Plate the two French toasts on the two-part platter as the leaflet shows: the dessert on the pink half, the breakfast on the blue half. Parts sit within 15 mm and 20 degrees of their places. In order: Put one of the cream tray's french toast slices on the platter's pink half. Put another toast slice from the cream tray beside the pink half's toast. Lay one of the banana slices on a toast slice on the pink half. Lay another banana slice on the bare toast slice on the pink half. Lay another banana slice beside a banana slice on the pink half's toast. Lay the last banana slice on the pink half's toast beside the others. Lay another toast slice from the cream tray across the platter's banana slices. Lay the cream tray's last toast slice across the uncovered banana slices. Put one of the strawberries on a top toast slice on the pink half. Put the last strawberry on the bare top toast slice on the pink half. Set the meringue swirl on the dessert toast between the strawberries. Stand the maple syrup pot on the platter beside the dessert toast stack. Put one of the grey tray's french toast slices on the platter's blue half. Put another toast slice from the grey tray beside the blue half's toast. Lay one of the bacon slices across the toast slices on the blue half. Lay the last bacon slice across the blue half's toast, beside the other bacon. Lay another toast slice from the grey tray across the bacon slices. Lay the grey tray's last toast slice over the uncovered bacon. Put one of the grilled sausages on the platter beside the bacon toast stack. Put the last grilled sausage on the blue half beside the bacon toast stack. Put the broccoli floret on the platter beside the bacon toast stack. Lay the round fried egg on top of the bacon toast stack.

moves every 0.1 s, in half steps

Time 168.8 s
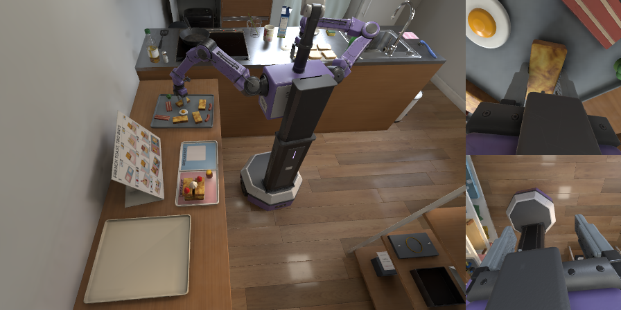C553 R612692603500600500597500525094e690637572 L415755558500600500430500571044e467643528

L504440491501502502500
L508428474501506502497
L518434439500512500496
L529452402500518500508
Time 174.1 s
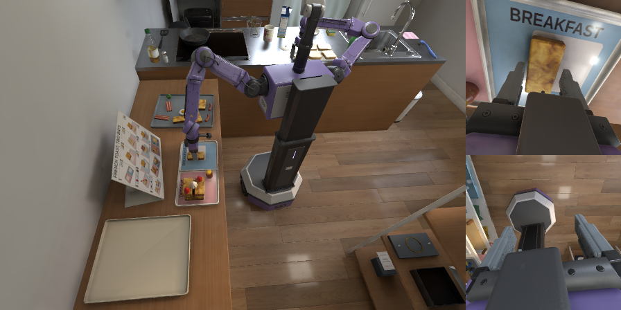C553 R612692603500600500597500525094e690637572 L449750442499600500492500600056e465637499

L490436554500480500500e522472579
L485454587500466500505
L482476609501458497500
L483490620501454497500
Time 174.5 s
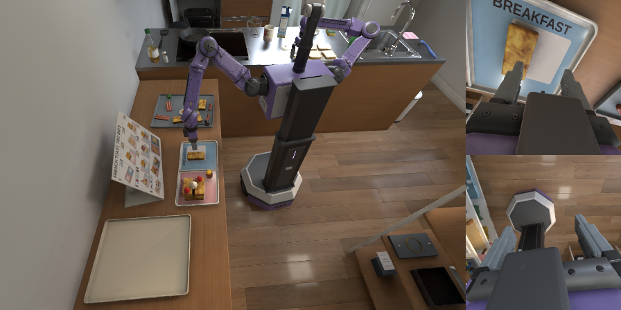C553 R612692603500600500597500525094e690637572 L447742455500600499474501597061e469632513

L485498624502452499500
L485500624500452500500
L487502623500452500500e544494581
L490502623502452499500e546498580
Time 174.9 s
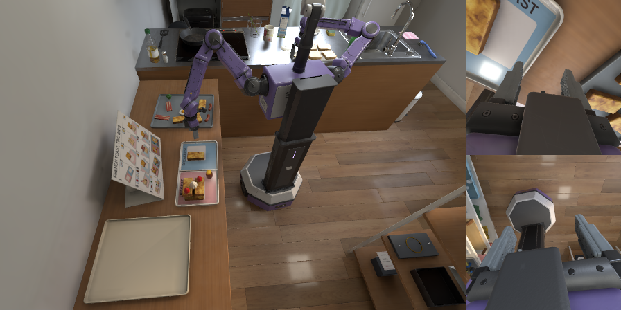C553 R612692603500600500597500525094e690637572 L445742475500600499449501586061e476630526

L494502623502452499500e550500575
L495502625503452501500e554500570
L499502623502452499500
L499502623500452500500
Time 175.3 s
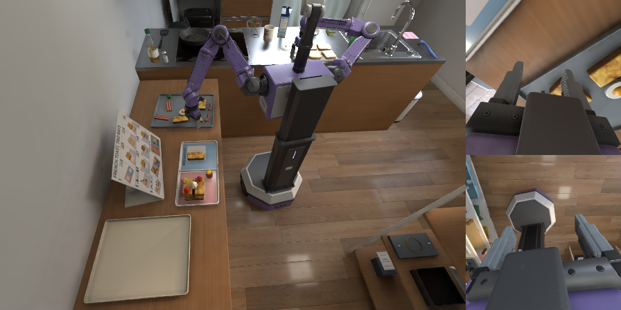C553 R612692603500600500597500525094e690637572 L444743495500600499428501569061e485630538

L502502624500452500500
L504502624501452502500
L506502623503452501500e562508552
L508502622503452501500e563512549
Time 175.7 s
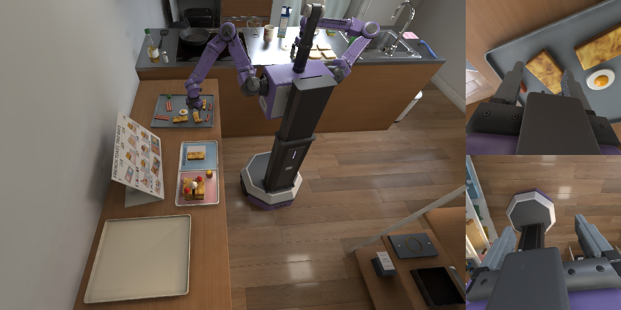C553 R612692603500600500597500525094e690637572 L444743515500600499412500548061e495631548

L511502623502452499500e562514548
L512502625502452499500e562514540
L513500624502452499500e560516537
L515502623502454499500
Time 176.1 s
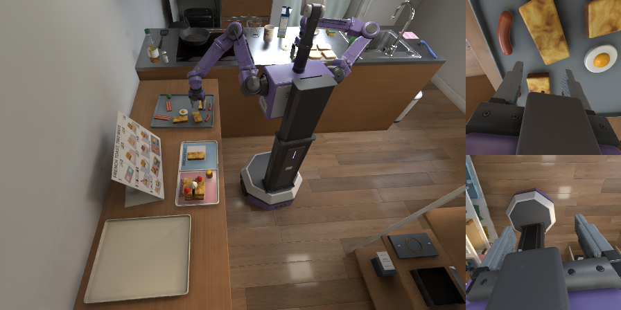C553 R612692603500600500597500525094e690637572 L446743535500600499403500522061e505634556

L517512610500456500500
L516524597500462500500
L512534574501470502500
L508536551503480501500
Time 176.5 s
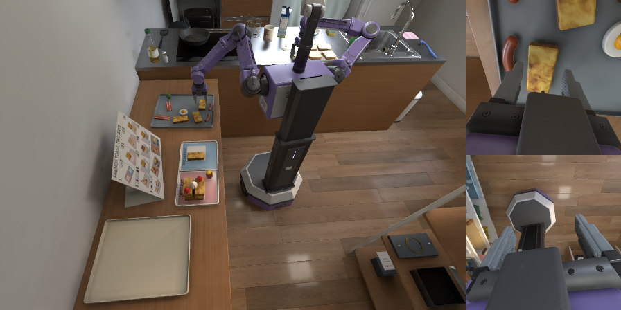C553 R612692603500600500597500525094e690637572 L449747551500600499400500502061e512637560

L505526529
hold
L500504504500498500500
hold
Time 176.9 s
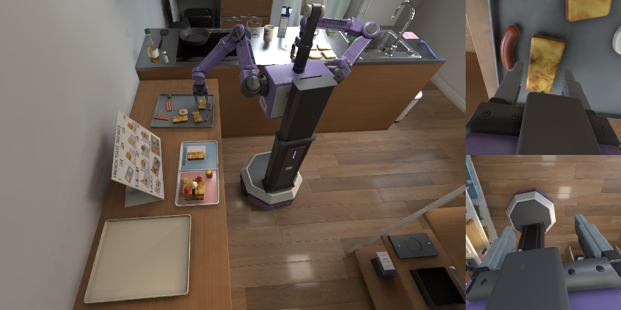C553 R612692603500600500597500525094e690637572 L449750553500600500400500499061e511639561

hold
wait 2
L502502499
L502508499
L502512499e499508505
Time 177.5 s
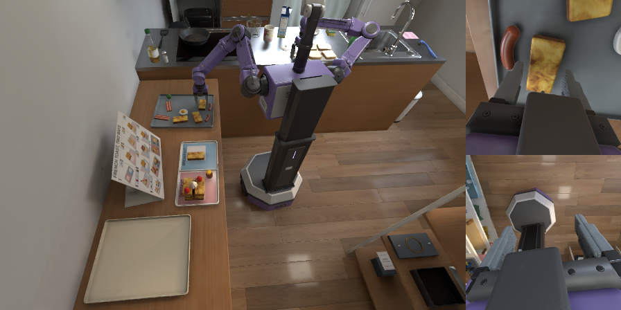C553 R612692603500600500597500525094e690637572 L449750553500600500400500499061e511639561

L500514500e497510506
L500514500501500502497e496510505
L500514500e492508502
L500514500500500500497e493508504
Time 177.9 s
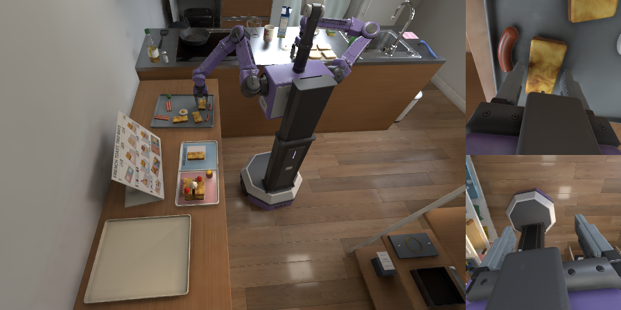C553 R612692603500600500597500525094e690637572 L449753553500600500400500499056e511641562

L499514498e493508504
L500516500500500500497e493510504
L500516500
L500512500
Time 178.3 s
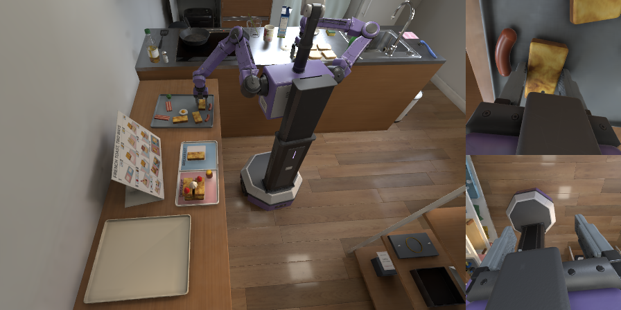C553 R612692603500600500597500525094e690637572 L449755553500600500400500498053e509642563

hold
hold
hold
L500500500500500500497
L500500500500500500496
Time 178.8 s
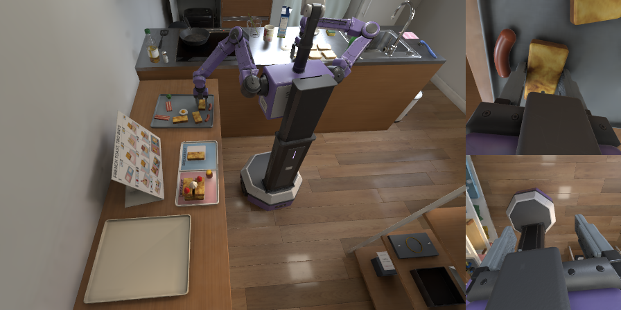C553 R612692603500600500597500525094e690637572 L449756553500600500400500499050e509642563

hold
L500500500500500500497
hold
hold
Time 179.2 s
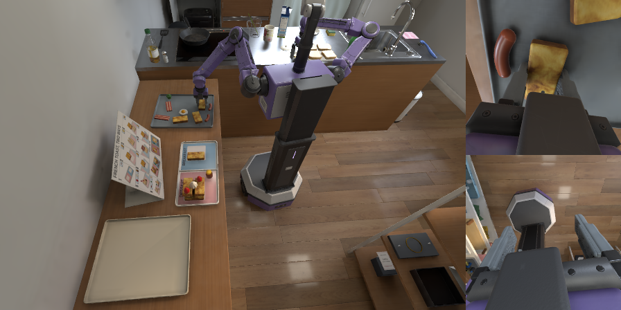C553 R612692603500600500597500525094e690637572 L449756553500600500400500498046e509643563

L500500500500500500497
hold
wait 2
L500484500500500500497
L501466497500502500496
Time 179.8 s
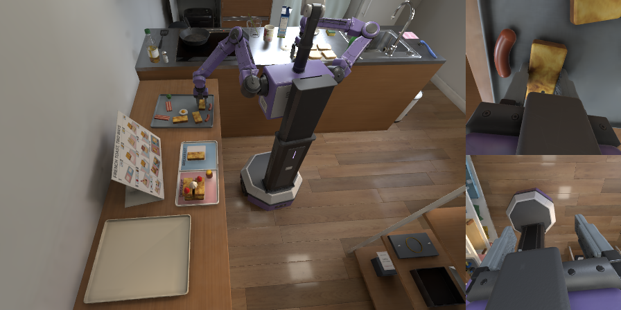C553 R612692603500600500597500525094e690637572 L449755553500600500400500499044e509642563

L499444491500504500508
L496430477500510500500e522464483
L490436450500522500500e508464477
L484452424500534500500e485468474
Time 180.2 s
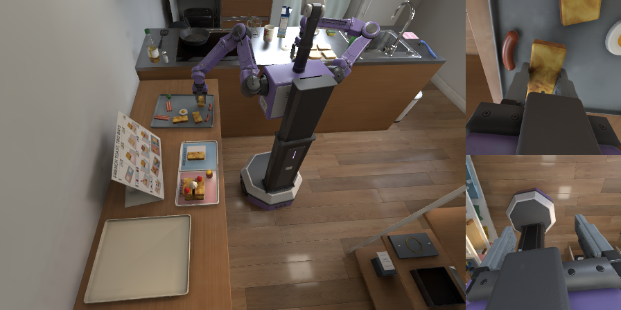C553 R612692603500600500597500525094e690637572 L449746550499600500400499504043e512637560

L483474406499542498500e465474472
L481488398499544498500e454480471
L483496397500546500500e448484470
L486498395500548500500e446486466
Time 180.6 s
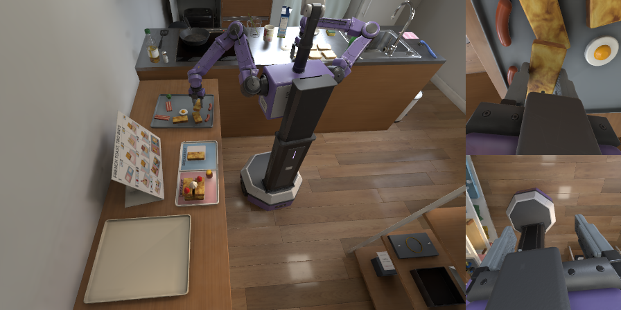C553 R612692603500600500597500525094e690637572 L446742534500600500404500528043e506633555

L489500396500548500500e447488464
L490500395498548501500e446490462
L492500394498546501500e447490459
L495500395498548501500e447490456
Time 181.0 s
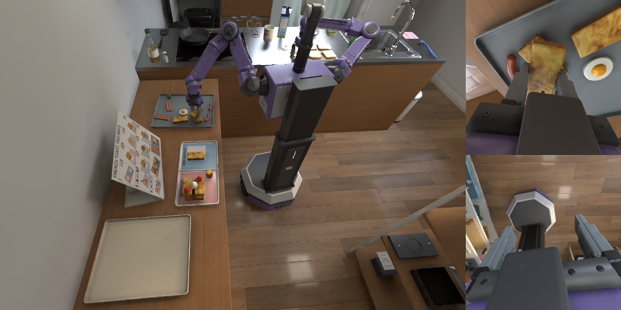C553 R612692603500600500597500525094e690637572 L444742517500600501415500552043e497630549

L499500394500548500500e446492455
L499500394500548500500e447494452
L502500395500548500500e450494448
L502500395498546501500
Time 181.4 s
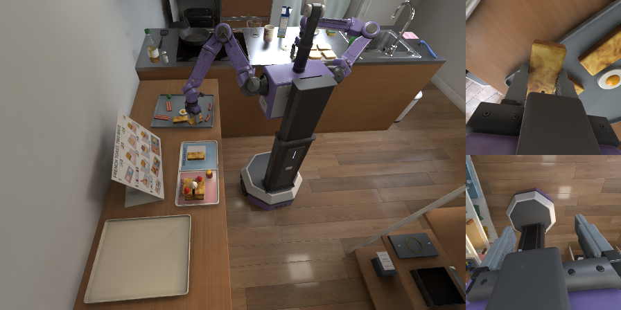C553 R612692603500600500597500525094e690637572 L443742500500600501432499573043e488629541

L505500396497546499500
L507500395497548499500
L511500395497548499500
L513500394500548500500
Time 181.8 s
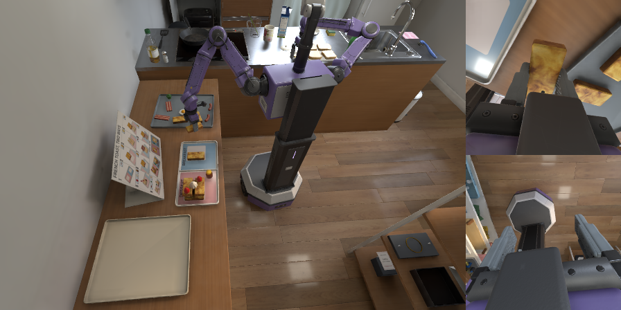C553 R612692603500600500597500525094e690637572 L444742483500600500454500589043e480628530

L516500394500548500500e460504435
L517500396500546500500
L516502403498544501500
L515504413498538501500
